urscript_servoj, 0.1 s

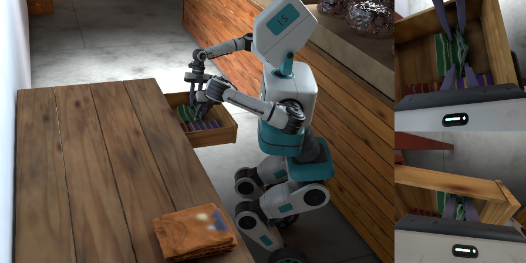R joints 102 68 -108 101 -72 72 -82, 452 -305 703, 3 30 -95, -93 -33 -14, 25. L joints 105 -10 -110 89 -96 49 33, 417 -205 702, 26 -37 -89, -93 -34 -14, 25. Torso joints 142. Base. Camera 375 1807 1864, 2 -85 -53, -100 -6 6
servoj([1.7860, 1.1943, -1.8919, 1.7641, -1.2588, 1.2540, -1.4371]) # right
rq_move(205) # right
servoj([1.8346, -0.1669, -1.9227, 1.5569, -1.6693, 0.8514, 0.5700]) # left
rq_move(205) # left
set_torso([0.142])
set_base([0.000, 0.000, 0.0000])

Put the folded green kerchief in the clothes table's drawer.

servoj([1.7934, 1.2093, -1.8886, 1.7816, -1.2609, 1.2625, -1.4315]) # right
servoj([1.8416, -0.1720, -1.9161, 1.5612, -1.6674, 0.8579, 0.5784]) # left
set_base([0.000, 0.000, -0.0002])
